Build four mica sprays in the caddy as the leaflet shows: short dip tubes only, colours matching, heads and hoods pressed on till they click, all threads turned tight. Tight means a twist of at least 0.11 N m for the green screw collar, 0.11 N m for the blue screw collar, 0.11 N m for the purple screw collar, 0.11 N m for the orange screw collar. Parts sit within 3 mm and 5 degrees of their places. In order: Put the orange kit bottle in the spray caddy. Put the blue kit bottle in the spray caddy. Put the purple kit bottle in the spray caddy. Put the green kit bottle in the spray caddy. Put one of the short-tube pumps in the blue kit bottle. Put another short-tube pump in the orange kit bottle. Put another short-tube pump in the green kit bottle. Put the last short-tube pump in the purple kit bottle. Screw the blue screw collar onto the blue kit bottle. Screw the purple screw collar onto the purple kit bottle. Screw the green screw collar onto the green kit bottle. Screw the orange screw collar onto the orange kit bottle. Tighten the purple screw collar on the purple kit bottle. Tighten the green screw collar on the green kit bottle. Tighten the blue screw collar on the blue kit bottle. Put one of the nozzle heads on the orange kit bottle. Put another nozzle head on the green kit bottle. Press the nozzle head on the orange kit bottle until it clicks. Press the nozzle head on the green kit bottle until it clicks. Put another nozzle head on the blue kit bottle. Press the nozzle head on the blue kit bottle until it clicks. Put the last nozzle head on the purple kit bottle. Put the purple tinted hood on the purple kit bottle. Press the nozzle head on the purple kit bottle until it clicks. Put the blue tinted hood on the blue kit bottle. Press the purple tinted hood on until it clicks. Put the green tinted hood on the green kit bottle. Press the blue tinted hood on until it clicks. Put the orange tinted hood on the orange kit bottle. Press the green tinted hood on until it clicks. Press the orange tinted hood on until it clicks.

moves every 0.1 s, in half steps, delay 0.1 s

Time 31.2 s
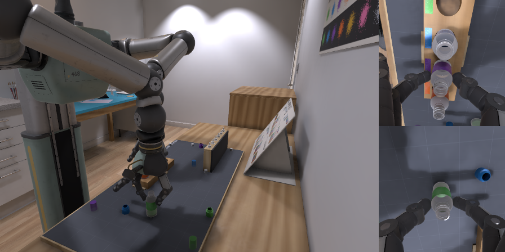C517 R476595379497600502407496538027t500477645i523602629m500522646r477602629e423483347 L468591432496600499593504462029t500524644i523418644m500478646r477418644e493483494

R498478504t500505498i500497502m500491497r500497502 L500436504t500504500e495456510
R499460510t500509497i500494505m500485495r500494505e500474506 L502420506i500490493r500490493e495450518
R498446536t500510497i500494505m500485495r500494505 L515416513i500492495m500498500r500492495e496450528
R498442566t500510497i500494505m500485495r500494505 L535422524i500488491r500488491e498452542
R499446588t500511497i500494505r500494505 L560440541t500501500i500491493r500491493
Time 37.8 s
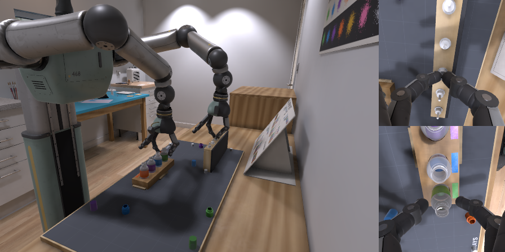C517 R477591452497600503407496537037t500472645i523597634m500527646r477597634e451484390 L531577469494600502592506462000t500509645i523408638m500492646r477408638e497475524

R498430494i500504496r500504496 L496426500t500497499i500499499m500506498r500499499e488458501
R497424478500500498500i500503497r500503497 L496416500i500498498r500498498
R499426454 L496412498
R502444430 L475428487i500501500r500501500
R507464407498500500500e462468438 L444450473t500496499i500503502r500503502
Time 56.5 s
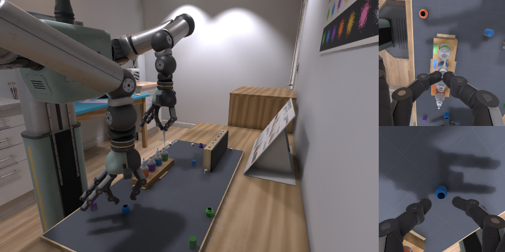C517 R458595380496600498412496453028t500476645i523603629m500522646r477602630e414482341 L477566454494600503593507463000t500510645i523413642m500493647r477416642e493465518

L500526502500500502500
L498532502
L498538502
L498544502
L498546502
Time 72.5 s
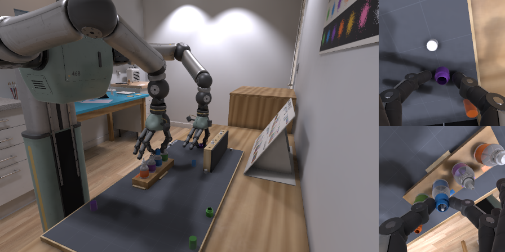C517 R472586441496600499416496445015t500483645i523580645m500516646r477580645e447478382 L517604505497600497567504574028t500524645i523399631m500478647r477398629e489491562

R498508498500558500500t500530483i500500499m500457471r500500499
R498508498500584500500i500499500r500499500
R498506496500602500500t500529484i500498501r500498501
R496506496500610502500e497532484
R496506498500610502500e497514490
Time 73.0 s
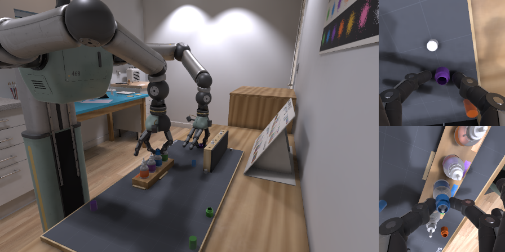C517 R473586441497600502401497512013t500485644i523579644m500516646r477579644e446485378 L517604505497600497567504574028t500524645i523399631m500478647r477398629e489491562

R496506498500610500500e498504494
R496506498500610500500
R496506498500608502500e500512496
R498506496500608502500e500504500
R498506498500610500500
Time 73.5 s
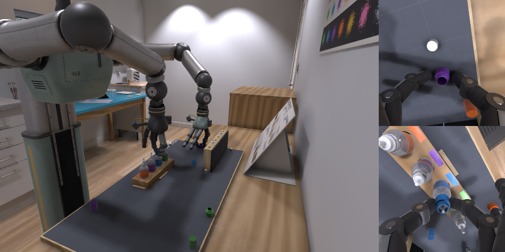C517 R472586441499600503450497586013t500485644i523578645m500516646r477578645e446486376 L517603505497600497567504574028t500524645i523399631m500478647r477398629e489491562

R496506498500610500500e500502500
R496506498500612500500e502498506
R496506498500610502500e502496504
R496506498500608502500e505500510
R498506496500606502500
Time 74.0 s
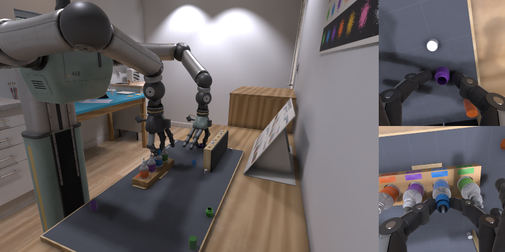C517 R472586441503600502557497582013t500485644i523578645m500516646r477578645e446485377 L517603505497600497567504574028t500524645i523399631m500478647r477398629e489491562

R498506496500594500500
R496506496500576500500
R496500496500544500500
R498494496500510500500
R498494498500472500500
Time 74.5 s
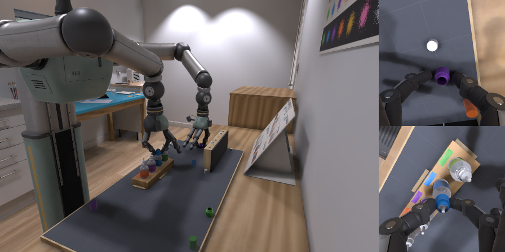C517 R472586441504600500595496531013t500485644i523578645m500516646r477578645e446489376 L517604505497600497567504574028t500524645i523399631m500478647r477398629e489491562

R498494500500442500500
R496496500500416500500
R496498498500400498500
R498498498500394498500
R498498498500392500500e501476510
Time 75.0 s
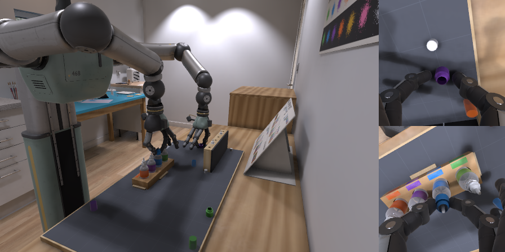C517 R472586441503600502553497585013t500485644i523578645m500516646r477578645e445485375 L517603505497600497567504574028t500524645i523399631m500478647r477398629e489491562

R498498500500392500500
R498498500500394498500
R498498500500394498500e501472516
R498498500500394498500 L498498498
R498498500500392498500
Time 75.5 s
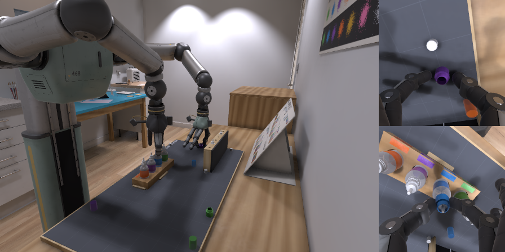C517 R472586441500600503464497593013t500485644i523578645m500516646r477578645e445479378 L517604505497600497567504574028t500524645i523399631m500478647r477398629e489491562

R498498500500392500500e503472522
R498500500500392500500
R498500500500394498500
R496498500500392498500e502472530
R496498500500396498500
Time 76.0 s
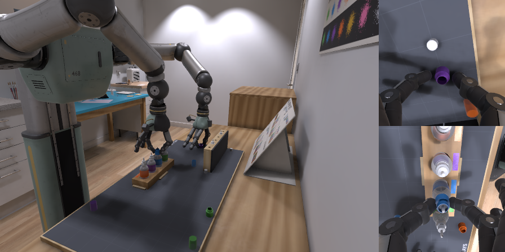C517 R472586441497600501402497518013t500485644i523578645m500516646r477578645e446472384 L517604505497600497567504574028t500524645i523399631m500478647r477398629e489491562

R498498500502408500500t500528485m500456470
R498498500502426500500e499480522
R496504498500460500500
R498508498500492498500
R498508500500528500500
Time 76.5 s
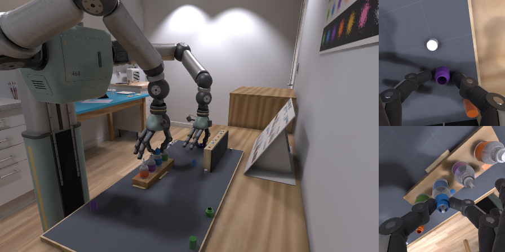C517 R472586441496600499416496447013t500485644i523578645m500515646r477578645e446465390 L517604505497600497567504574028t500524645i523399631m500478647r477398629e489491562

R496506498500560500500
R498506496500586500500
R498506498500602502500
R498506498500608502500e500532472
R496506496500610500500
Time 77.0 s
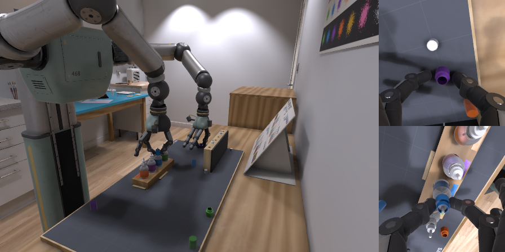C517 R473587441497600501400497502013t500485644i523578645m500515646r477578645e446472385 L517604505498600497567504574028t500524645i523399631m500478647r477398629e489491562

R496506496500610500500
R496506498500610502500
R498506496500610502500e501534486
R498506496500610500500e500518492
R496506496498612500500
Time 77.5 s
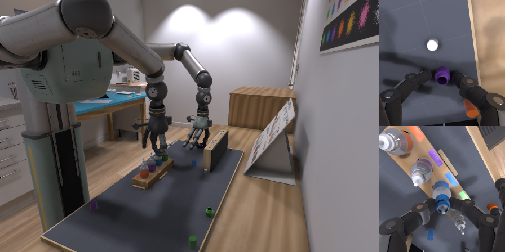C517 R473587441499600504449496586013t500485644i523578645m500516646r477578645e446479379 L517603505497600497567504574028t500524645i523399631m500478647r477398629e489491562

R496506496500610502500e502526494
R496506496500610502500
R496506496500610500500
R498506496500610500500e502528496
R496506498500608502500e505504510
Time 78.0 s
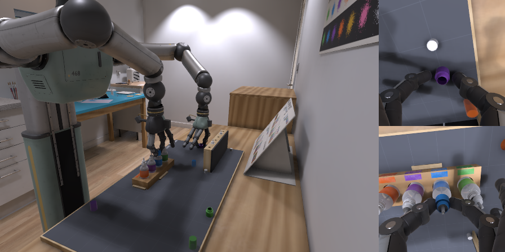C517 R472587441503600502548496588013t500485644i523578645m500515646r477578645e446485376 L517604505497600497567504574028t500524645i523399631m500478647r477398629e489491562

R496506498500596502500e505498512
R498506496498574502500
R498498496500544500500
R496492496500510500500
R496494498500474500500
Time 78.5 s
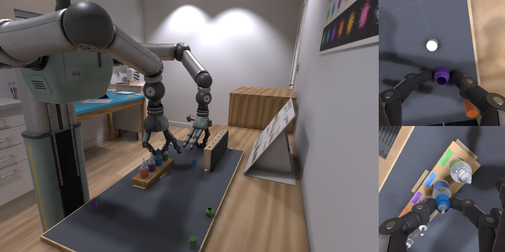C517 R472587441503600500595497531013t500485644i523578645m500515646r477578645e446486377 L517604505497600497567504574028t500524645i523399631m500478647r477398629e489491562

R498494500500442498500
R498496500500416498500e498478504
R496498498500400500500
R498498500500392500500
R498500498500390498500
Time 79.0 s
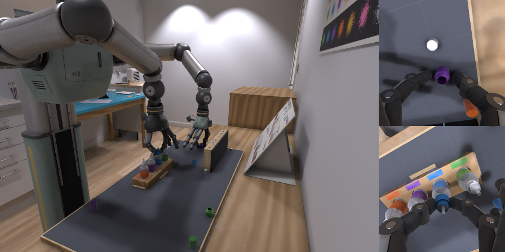C517 R472586441503600502561497579013t500485644i523578645m500515646r477578645e446481377 L517603505497600497567504574028t500524645i523399631m500478647r477398629e489491562

R500498498500392498500
R498498500500392500500
R498498500500390500500
R498498500500392498500
R498498500500392498500e501470522
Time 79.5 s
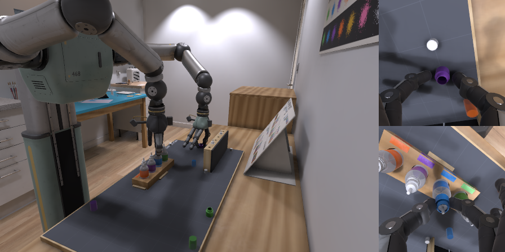C517 R472586441499600503462497593013t500485644i523578645m500515646r477578645e445476380 L517604505497600497567504574028t500524645i523399631m500478647r477398629e489491562

R496498500500392498500
R498498500500406498500
R498500500500428500500
R498504498500458500500e503492514
R496510498502490500500
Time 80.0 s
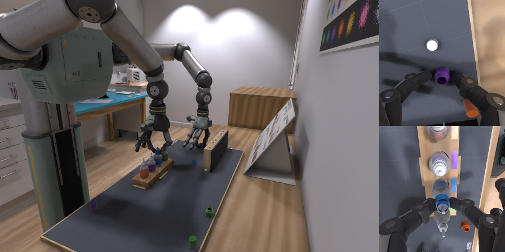C517 R473586441497600502404497528013t500485644i523578645m500515646r477578645e446470385 L517604505497600497567504574028t500524645i523399631m500478647r477398629e489491562

R498508498500528500500
R498506498500552500500
R496506498500540500500
hold
hold
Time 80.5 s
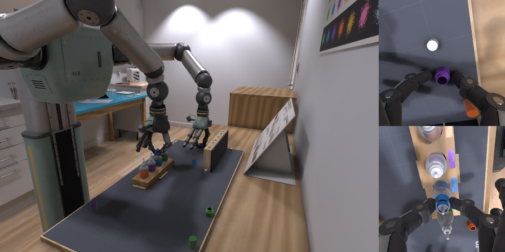C517 R473587441498600503411497545013t500485644i523578645m500515646r477578645e446472384 L517604505498600497567504574028t500524645i523399631m500478647r477398629e489491562

R496506498500548502500e502516492
R494506498500596502500
R494506498500610502500
R496506498500612500500e501534482
R496506498500612500500
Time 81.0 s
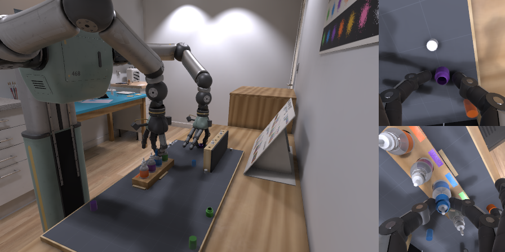C517 R472587441499600504448496586013t500485644i523578645m500515646r477578645e446476380 L517604505497600497567504574028t500524645i523399631m500478647r477398629e489491562

R496506498500610502500
R496506496500612502500e502534492
R496506496500612500500
R496506498500612500500e502526494
R496506496500610502500
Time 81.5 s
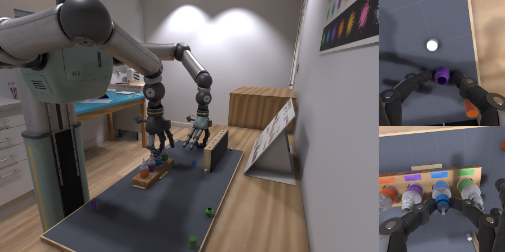C517 R472587441503600503547496588013t500485644i523578645m500515646r477578645e446484377 L517604505497600497567504574028t500524645i523399631m500478647r477398629e489491562

R496506496500596502500
R498506496500576500500
R496506496500544500500
R496506496498518500500
hold
